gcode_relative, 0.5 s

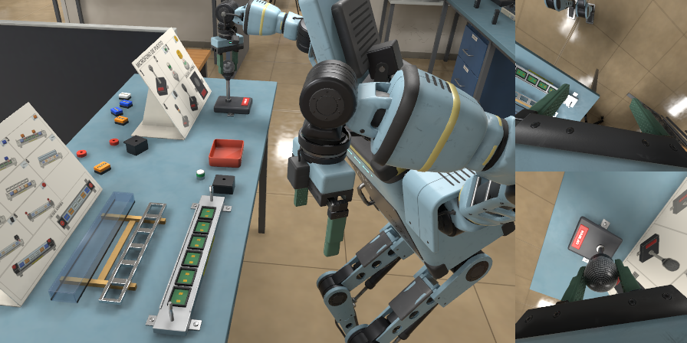R 325 -743 1020, 1 -1 -100, 94 33 1, 50. L 441 345 1174, 0 0 -100, 0 100 0, 110. Base. Camera 679 819 1604, -25 -80 -55, -96 28 1

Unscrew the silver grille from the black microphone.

T1 G91 G1 X-0.1 Y-0.2 Z0.3 A0.1 B-0.4 C2.8 S40.2
